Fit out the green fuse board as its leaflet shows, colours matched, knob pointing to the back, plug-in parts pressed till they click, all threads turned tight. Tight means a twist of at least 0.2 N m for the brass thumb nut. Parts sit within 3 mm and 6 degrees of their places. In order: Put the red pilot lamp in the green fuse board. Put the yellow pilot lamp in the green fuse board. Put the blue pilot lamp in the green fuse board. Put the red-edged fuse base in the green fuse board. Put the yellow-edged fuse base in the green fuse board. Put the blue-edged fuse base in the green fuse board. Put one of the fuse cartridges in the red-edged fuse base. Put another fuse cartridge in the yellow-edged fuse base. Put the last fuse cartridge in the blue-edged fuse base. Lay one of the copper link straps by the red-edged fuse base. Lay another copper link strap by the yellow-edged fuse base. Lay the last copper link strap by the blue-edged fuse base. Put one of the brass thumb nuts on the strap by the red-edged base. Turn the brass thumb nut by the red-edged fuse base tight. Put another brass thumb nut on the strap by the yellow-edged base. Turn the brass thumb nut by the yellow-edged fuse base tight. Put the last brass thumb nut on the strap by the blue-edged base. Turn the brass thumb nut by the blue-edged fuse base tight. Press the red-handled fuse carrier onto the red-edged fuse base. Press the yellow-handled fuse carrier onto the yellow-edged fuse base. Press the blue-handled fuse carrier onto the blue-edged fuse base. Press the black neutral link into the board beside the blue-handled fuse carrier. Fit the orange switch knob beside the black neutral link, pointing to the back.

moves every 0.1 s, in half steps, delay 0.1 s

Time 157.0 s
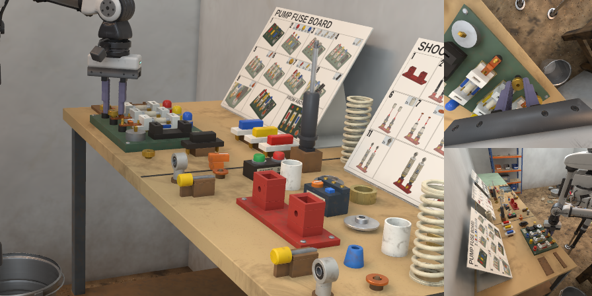C516 R445601651500600500401500517022e358531677

R500498502500622498500
R500498502500622498500
R500498502500620498500
R502498502500620498500
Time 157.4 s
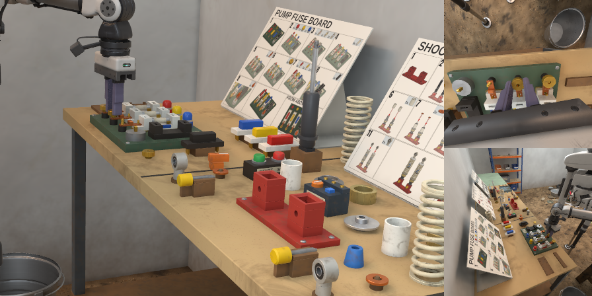C516 R445601651500600500452500588022e358536678

R502498502500620498500
R500498502500620498500e502526502
R500498502500620498500
R500498502500620500500
